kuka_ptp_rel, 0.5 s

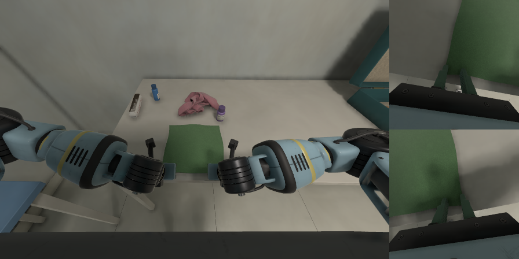R joints 100 31 -99 131 -138 93 -77, 405 -100 20, 44 -2 -90, -3 -100 1, 29. L joints 112 33 -111 133 -135 82 -73, 406 114 22, 43 -1 -90, -2 -100 1, 29. Torso joints 400. Base. Head 0 49. Camera 195 0 501, 66 0 -75, 0 -100 0

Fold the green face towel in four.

R: PTP_REL {A1 -0.33, A2 0.00, A3 -0.33, A4 -0.37, A5 -0.53, A6 -0.37, A7 -0.07}
L: PTP_REL {A1 -0.47, A2 -0.09, A3 -0.33, A4 -0.39, A5 -0.64, A6 -0.26, A7 0.03}
